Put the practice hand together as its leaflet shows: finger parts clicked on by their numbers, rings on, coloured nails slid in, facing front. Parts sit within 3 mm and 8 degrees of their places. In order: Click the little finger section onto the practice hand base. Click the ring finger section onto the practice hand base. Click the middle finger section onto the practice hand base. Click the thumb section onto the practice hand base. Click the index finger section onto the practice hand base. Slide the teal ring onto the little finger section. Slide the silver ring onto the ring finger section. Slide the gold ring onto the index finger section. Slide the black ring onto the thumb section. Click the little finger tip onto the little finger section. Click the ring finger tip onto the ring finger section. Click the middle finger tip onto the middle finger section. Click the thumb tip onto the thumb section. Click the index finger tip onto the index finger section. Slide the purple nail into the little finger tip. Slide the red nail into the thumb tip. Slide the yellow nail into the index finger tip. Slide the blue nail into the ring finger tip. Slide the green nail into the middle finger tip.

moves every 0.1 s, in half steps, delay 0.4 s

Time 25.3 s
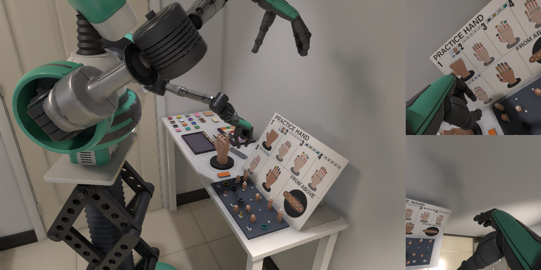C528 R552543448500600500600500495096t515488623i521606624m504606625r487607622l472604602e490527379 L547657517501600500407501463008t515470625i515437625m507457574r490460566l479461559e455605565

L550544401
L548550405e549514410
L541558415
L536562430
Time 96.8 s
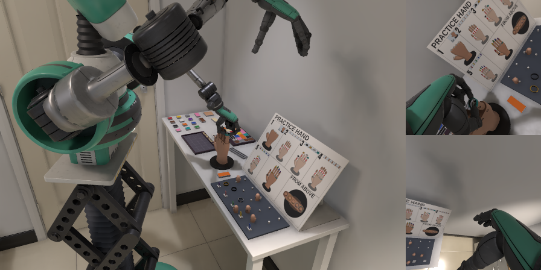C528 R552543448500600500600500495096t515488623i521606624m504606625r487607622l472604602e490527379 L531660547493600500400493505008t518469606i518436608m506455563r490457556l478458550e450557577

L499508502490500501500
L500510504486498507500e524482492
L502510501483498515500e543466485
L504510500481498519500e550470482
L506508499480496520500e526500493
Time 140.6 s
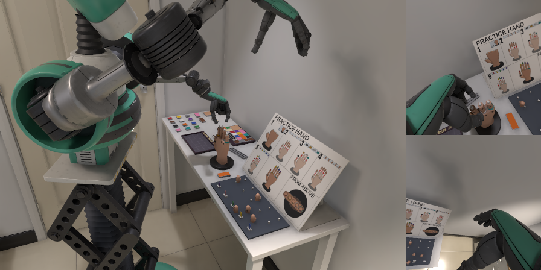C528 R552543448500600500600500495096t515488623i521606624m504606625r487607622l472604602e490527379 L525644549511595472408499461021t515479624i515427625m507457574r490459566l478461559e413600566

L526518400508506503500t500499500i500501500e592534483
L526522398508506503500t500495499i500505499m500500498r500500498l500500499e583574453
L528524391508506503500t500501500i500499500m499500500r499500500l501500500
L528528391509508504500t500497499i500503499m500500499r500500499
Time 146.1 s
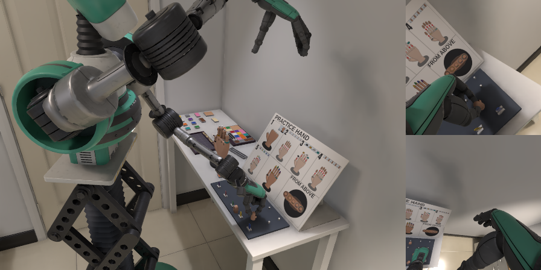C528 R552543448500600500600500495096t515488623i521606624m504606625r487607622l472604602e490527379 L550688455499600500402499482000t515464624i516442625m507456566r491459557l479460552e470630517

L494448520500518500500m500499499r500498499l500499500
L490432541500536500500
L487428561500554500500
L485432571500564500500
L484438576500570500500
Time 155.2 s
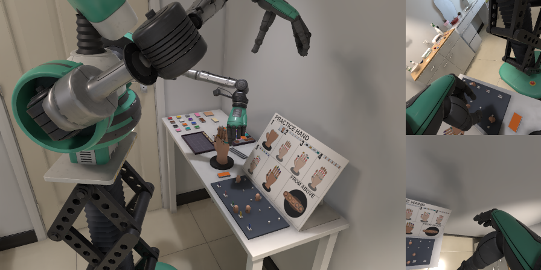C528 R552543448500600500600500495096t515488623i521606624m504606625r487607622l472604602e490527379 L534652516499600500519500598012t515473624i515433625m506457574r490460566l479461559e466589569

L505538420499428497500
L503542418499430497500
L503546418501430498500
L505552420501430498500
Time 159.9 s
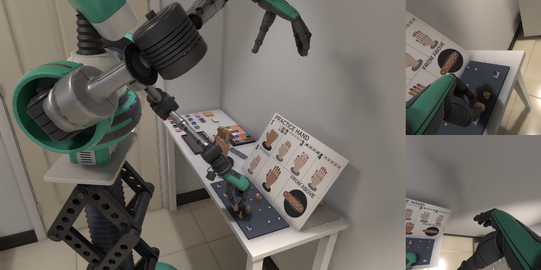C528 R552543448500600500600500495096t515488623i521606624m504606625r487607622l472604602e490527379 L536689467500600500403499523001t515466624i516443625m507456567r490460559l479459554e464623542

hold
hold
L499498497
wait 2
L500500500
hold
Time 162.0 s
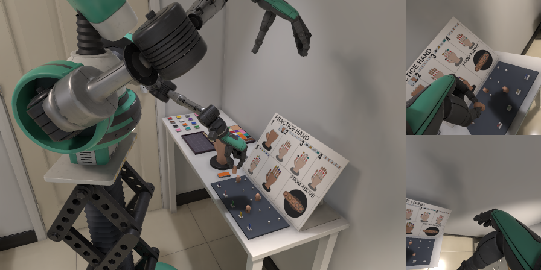C528 R552543448500600500600500495096t515488623i521606624m504606625r487607622l472604602e490527379 L535658488500600501400500506001t515466624i516443625m507455563r490458556l478458551e461610559

L492456604502474501500
L492462607502474501500
L491466609500474500500
L492472612500474500500
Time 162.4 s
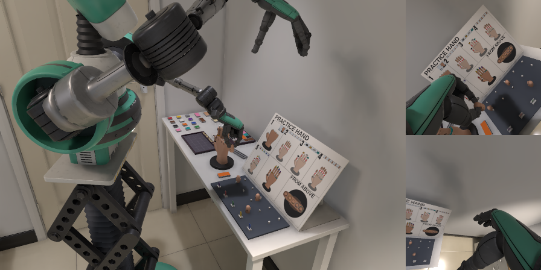C528 R552543448500600500600500495096t515488623i521606624m504606625r487607622l472604602e490527379 L533646508499600501401499488001t515466624i516443625m507455563r490458556l478458551e455596570

L491480609502474501500
L494498601502474501500
L496514588500478500500
L496530557499486502500
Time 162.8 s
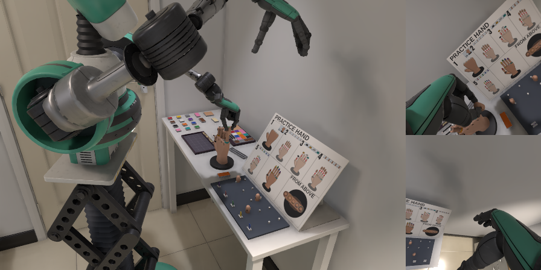C528 R552543448500600500600500495096t515488623i521606624m504606625r487607622l472604602e490527379 L532639530499600501404500471001t515466624i516443625m507455563r490458556l478458551e447572578

L497536527
L498528506
hold
hold
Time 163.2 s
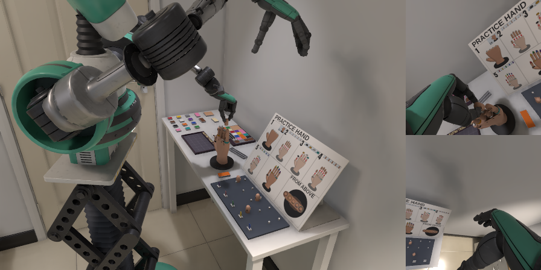C528 R552543448500600500600500495096t515488623i521606624m504606625r487607622l472604602e490527379 L530640549499600501410499455001t515466624i516443625m507455563r490458556l478458551e443553578

hold
L497502501
L495504504
L497506505
L498504503
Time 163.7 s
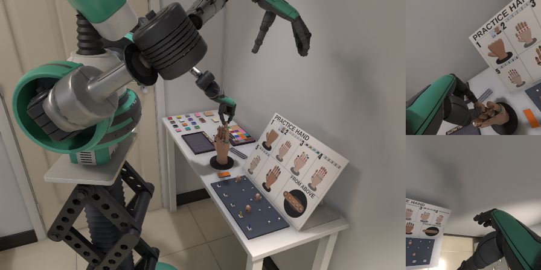C528 R552543448500600500600500495096t515488623i521606624m504606625r487607622l472604602e490527379 L530644551498600501411498454001t515466624i516443625m507455563r490458556l478458551e444555578

hold
hold
L500500500
hold
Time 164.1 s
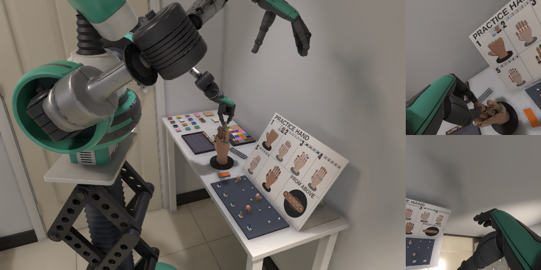C528 R552543448500600500600500495096t515488623i521606624m504606625r487607622l472604602e490527379 L530645552498600501411499455001t515466624i516443625m507455563r490458556l478458551e443554578

hold
L500502500
L500506500
L500508500
L500508500
L500506500
hold
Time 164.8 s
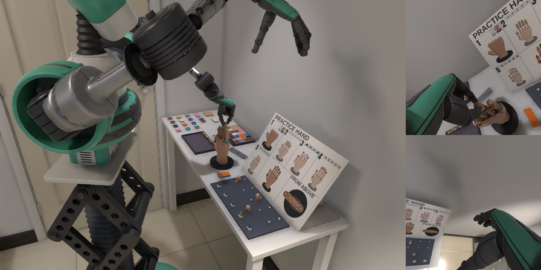C528 R552543448500600500600500495096t515488623i521606624m504606625r487607622l472604602e490527379 L529646552498600501411499455001t515466624i516443625m507455563r490458556l478458551e444555578

hold
hold
L500510500
L500516500
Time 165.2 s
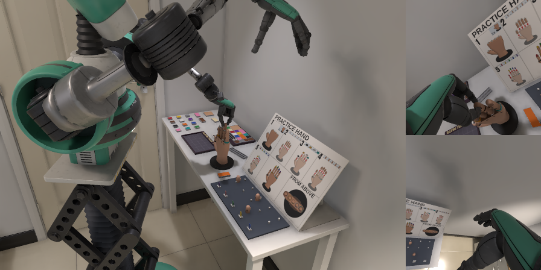C528 R552543448500600500600500495096t515488623i521606624m504606625r487607622l472604602e490527379 L529647552498600501411499455001t515466624i516443625m507455563r490458556l478458551e444556578

L498522499t503486495i502513495r500499499
L499524502
L499524502
L501520503
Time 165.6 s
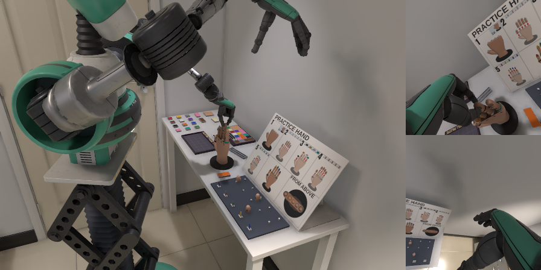C528 R552543448500600500600500495096t515488623i521606624m504606625r487607622l472604602e490527379 L530647552498600501411499455001t515466624i516443625m507455563r490458556l478458551e444556578

hold
Lt501486496i502514495
L500512500
L500504500
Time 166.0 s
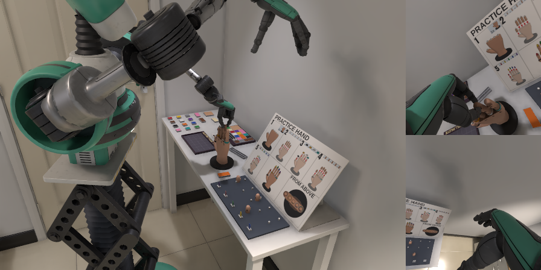C528 R551543448500600500600500495096t515488623i521606624m504606625r487607622l472604602e490527379 L530649552498600501411499455001t515466624i516443625m507455563r490457556l478458550e444558578

L500496500
L498492499
L498492499
L499492497501500498500
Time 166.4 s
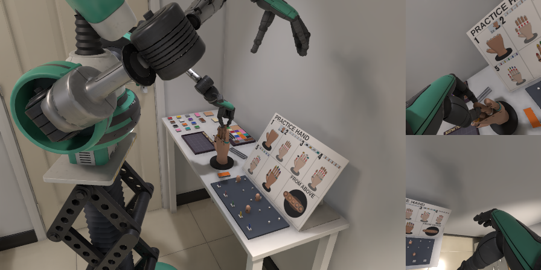C528 R551543448500600500600500495096t515488623i521606624m504606625r487607622l472604602e490527379 L529649552498600501411499455001t514466624i516443625m507455563r490457556l478458550e444558578

hold
hold
hold
Lt501493498i501507498
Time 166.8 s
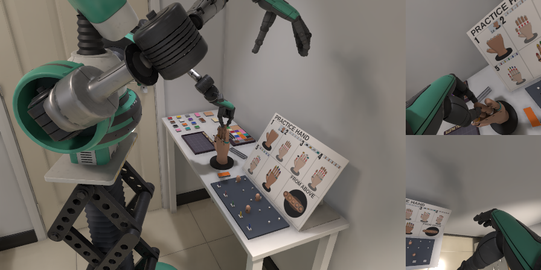C528 R552543448500600500600500495096t515488623i521606624m504606625r487607622l472604602e490527379 L529649552498600501411498454001t515466624i516443625m507455563r490457556l478458550e444557578

Lt500499500i500499500
Lt500501500
Lt500502500i500499500
Lt500502500i500498500
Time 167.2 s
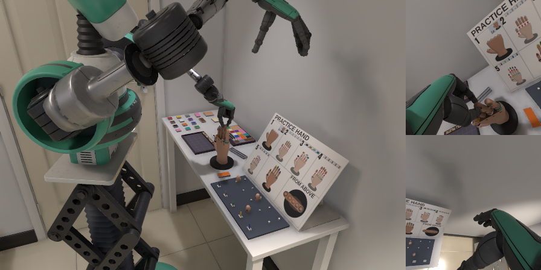C528 R552543448500600500600500495096t515488623i521606624m504606625r487607622l472604602e490527379 L529649552498600501411499454001t515466624i516443625m507455563r490457556l478458550e444557578

Lt500503500i499497500
Lt500505500i499493500m500500503r500501504l500502503
Lm500500505r500501503l500501503
Lt501503500m500503506r500502507l501502506
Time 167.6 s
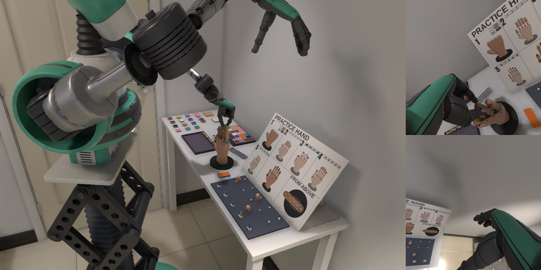C528 R552543448500600500600500495096t515488623i521606624m504606625r487607622l472604602e490527379 L529648552499600502411499455004t514467624i516441626m507455563r490457556l478458550e444556578

Lm500501506r500501504l501501503
Lm500499504l501502504
Lm499499504r500500502l501501503
Lr500500502
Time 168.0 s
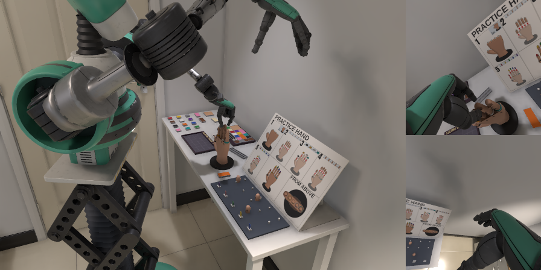C528 R552543448500600500600500495096t515488623i521606624m504606625r487607622l472604602e490527379 L530648552498600501411499454011t514472624i515436626m507456565r490458558l478459553e444556578

Lm500500502r500500502
Lm500500502r500500502l500500501
Ll500500501
hold
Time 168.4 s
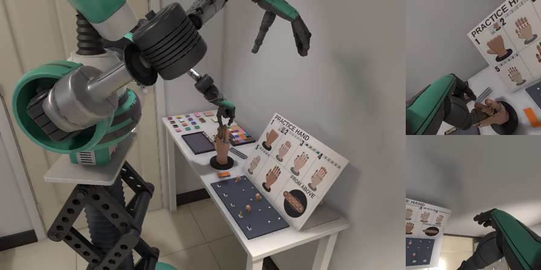C528 R552543448500600500600500495096t515488623i521606624m504606625r487607622l472604602e490527379 L529648552498600501411499454013t515473624i515434626m507456571r490459563l479461557e444556578

L500496500
L502482494500506500500
L505470482500516500500
L509476456500538500500
L512494429500560500500r500501501
L515508414500572500500
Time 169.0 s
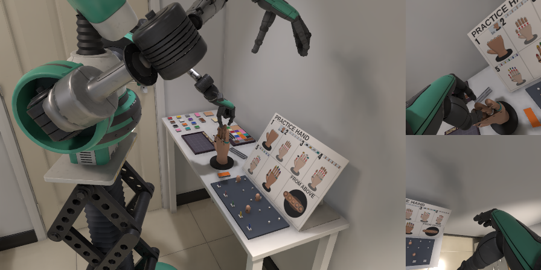C528 R552543448500600500600500495096t515488623i521606624m504606625r487607622l472604602e490527379 L529647552498600501411499455013t515473624i515434626m506457574r490459565l479461559e444556578

L518516414499576502500
L519520415497576501500
L519522415498576499500
L518524417498576499500
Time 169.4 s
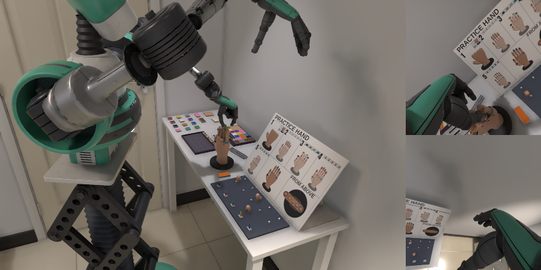C528 R552543448500600500600500495096t515488623i521606624m504606625r487607622l472604602e490527379 L531644541499600502401499483013t515473624i515434626m506457574r490460566l479461559e444555578

L518528417498576499500e526616479
L518530417498576499500e540606468
L517532415500574500500
L517534415500574500500
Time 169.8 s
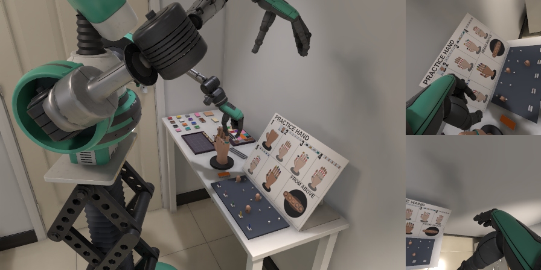C528 R552543448500600500600500495096t515488623i521606624m504606625r487607622l472604602e490527379 L535648524499600502406498535013t515473624i515434626m506457574r490460566l479461559e446569578

L519536415498576499500
L518540417498576499500
L518542417498574499500
L517546418500572500500
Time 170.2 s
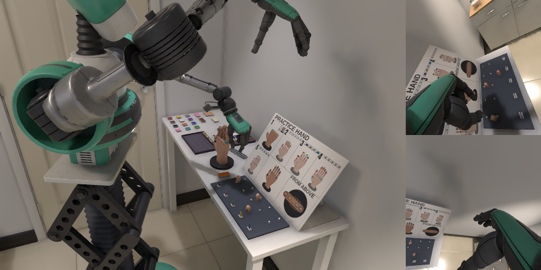C528 R552543448500600500600500495096t515488623i521606624m504606625r487607622l472604602e490527379 L539655507499600502436498577013t515473624i515434626m506457574r490460566l479461559e453591572

L517550418500572500500
L517556418500572500500
L518564421498570499500
L514572430499560497500
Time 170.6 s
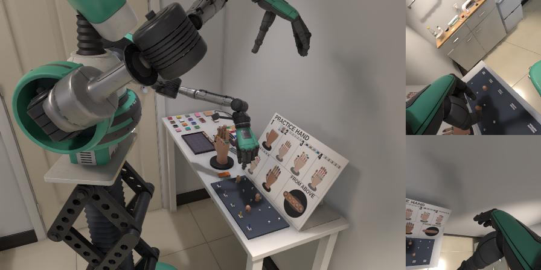C528 R552543448500600500600500495096t515488623i521606624m504606625r487607622l472604602e490527379 L542663490500600501483499599013t515473624i515434626m506457574r490460566l479461559e467606559

L511574443501548498500
L506566466501532498500
L504550483501518498500
L501530498
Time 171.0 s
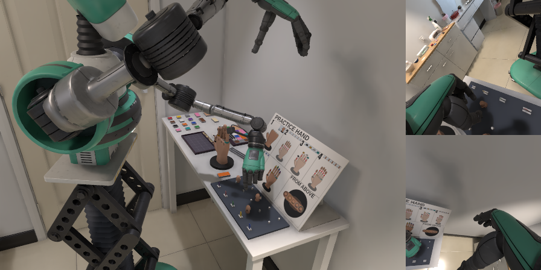C528 R552543448500600500600500495096t515488623i521606624m504606625r487607622l472604602e490527379 L545673476500600500526500596013t515473624i515434626m506457574r490460566l479461559e483612538

hold
hold
hold
hold
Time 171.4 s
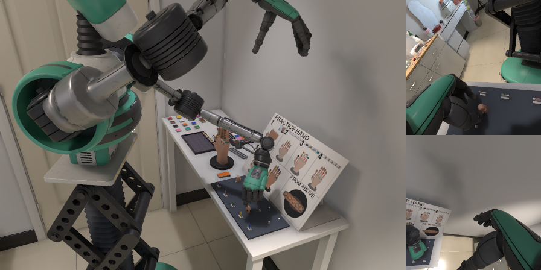C528 R552543448500600500600500495096t515488623i521606624m504606625r487607622l472604602e490527379 L547687467500600501550499586013t515473624i515434626m506457574r490460566l479461559e491613520

L499510497
L499518497
L499522497
L500518500
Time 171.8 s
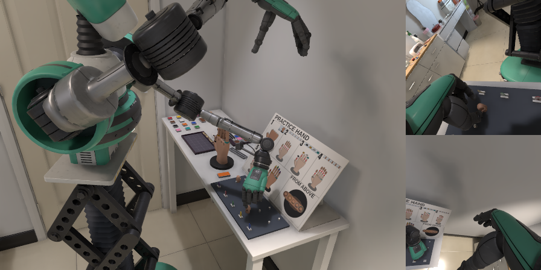C528 R552543448500600500600500495096t515488623i521606624m504606625r487607622l472604602e490527379 L547687467501600501550499586013t515473624i515434626m506457574r490460566l479461559e491613519

L501512498
L502506501
L502502501
hold
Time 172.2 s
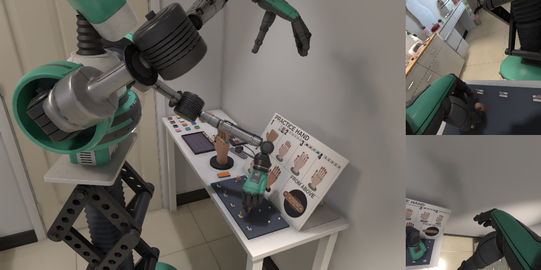C528 R552543448500600500600500495096t515488623i521606624m504606625r487607622l472604602e490527379 L547690467500600501550499586013t515473624i515434626m506457574r490460566l479461559e491613517

hold
Lt500497500i500504500
Lt500495500i501506500
Lt500495500i501507500
Lt500495500i501507500
Lt500496500i501506500
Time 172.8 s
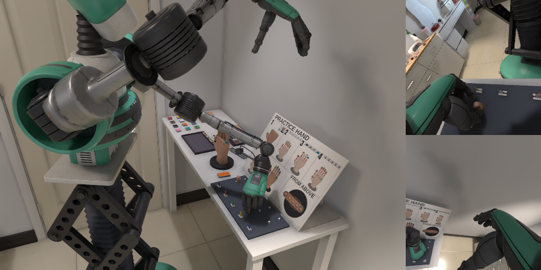C528 R552543448500600500600500495096t515488623i521606624m504606625r487607622l472604602e490527379 L547692467501600501550499586012t515473624i515434626m506457574r490460566l479461559e491613516

Lt500499500i500503499
Lt501494498i501507497m500500499r500500499
Lt501492497i501509496m500500497r500500497l500499498
Lt501489497i502510497l501500497
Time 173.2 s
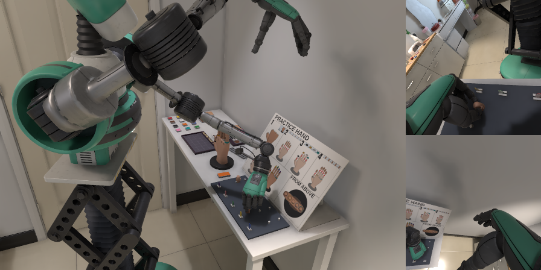C528 R552543448500600500600500495096t515488623i521606624m504606625r487607622l472604602e490527379 L547692467501600501550499586004t515468625i516441626m506456574r490460566l479461559e491613516

L498496499t501488497i502510497m500500497r500500497
L498490499t501487496i502511496m500500497r500500497l501500498
L500484500t501487496i501513496m500500497r500500497l500500498
L500484500t501486496i501514495m500500497r500500497l500500498
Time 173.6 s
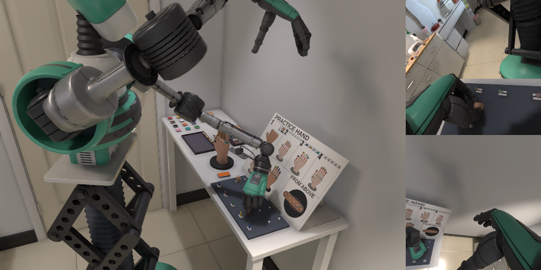C528 R552543448500600500600500495096t515488623i521606624m504606625r487607622l472604602e490527379 L547692467501600501550499586003t515467624i516443625m506456573r490460565l479461558e491613516

L500488500i502515495m500500497r500500497l500499498
hold
Lt502485495m500500497r500499497l501499498
hold
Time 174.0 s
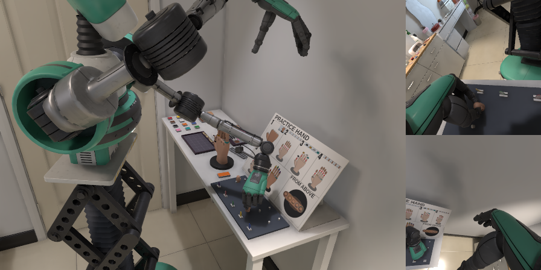C528 R552543448500600500600500495096t515488623i521606624m504606625r487607622l472604602e490527379 L547690467501600501550499586001t515466624i516443626m506456569r490460561l479461555e491613517

Li502514495m500500497l500499498
L499488502
L498468506500496500500m500499498r500499499
L497442519500486500500e484494561
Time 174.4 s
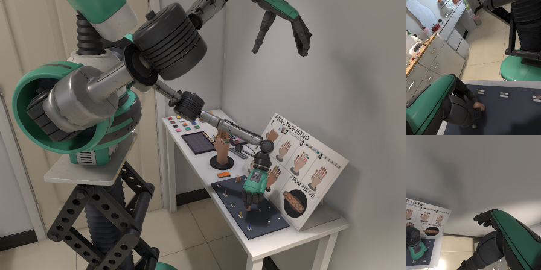C528 R552543448500600500600500495096t515488623i521606624m504606625r487607622l472604602e490527379 L547689467501600501550499587002t515467624i516444626m506456566r490460558l479460553e491613518

L492422538500470500500e468492594
L486414555500456500500r499499499l500499499
L481416569500444500500
L480424578500436500500
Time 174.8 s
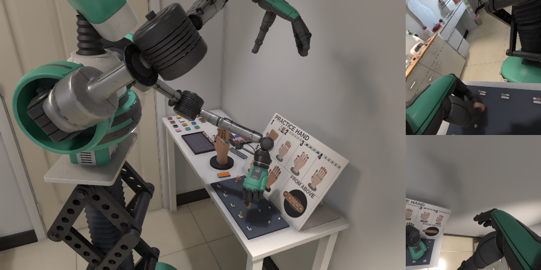C528 R552543448500600500600500495096t515488623i521606624m504606625r487607622l472604602e490527379 L547685468501600501548499587002t515466624i516443626m506455563r490459557l479459552e491613520

L480432582500432500500
L482438583500430500500
L482442583499430502500
L481448585501430503500
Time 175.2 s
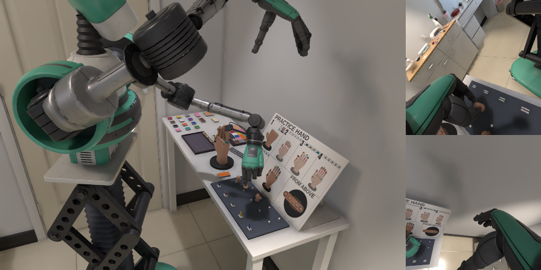C528 R552543448500600500600500495096t515488623i521606624m504606625r487607622l472604602e490527379 L544669479501600502518498598002t515466624i516443626m506455563r490458556l478458551e482611540

L481452585502428501500
L482454586502428501500
L481456585500428500500
L481460585500428500500
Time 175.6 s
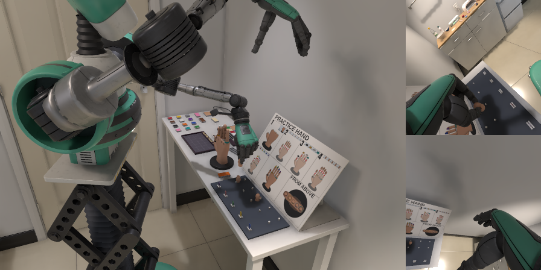C528 R552543448500600500600500495096t515488623i521606624m504606625r487607622l472604602e490527379 L540657496500600502470498595002t515466624i516443626m506455563r490458556l478458551e467604560

L481462585500428500500
L481464585499428502500
L481466585499426502500
L479468587501426503500e473392494
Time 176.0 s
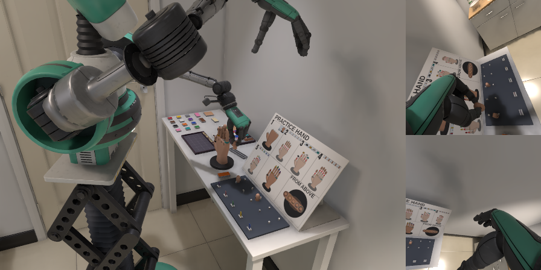C528 R552543448500600500600500495096t515488623i521606624m504606625r487607622l472604602e490527379 L537648514499600503428498569002t515466624i516443626m506455563r490458556l478458551e453587574

L481470588502426501500
L482474591500424500500
L480478590500424500500
L482492583499430502500
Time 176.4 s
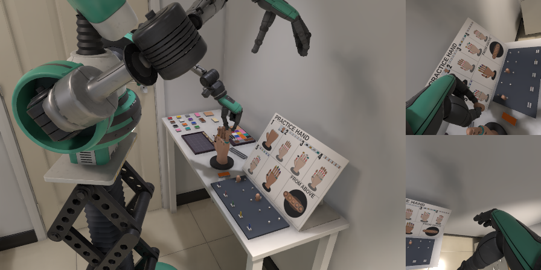C528 R552543448500600500600500495096t515488623i521606624m504606625r487607622l472604602e490527379 L533641531498600502403497526002t515466624i516443626m506455563r490458556l478458551e445560578

L485512571501440503500
L489532550502458501500
L496542524502480501500
L498538506
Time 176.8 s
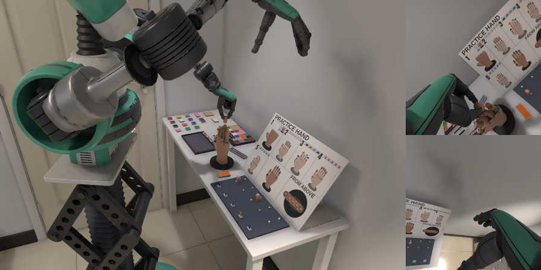C528 R552543448500600500600500495096t515488623i521606624m504606625r487607622l472604602e490527379 L529636549497600501403498475002t515466624i516443626m506455563r490458556l478458551e439546576

hold
hold
hold
L501504498
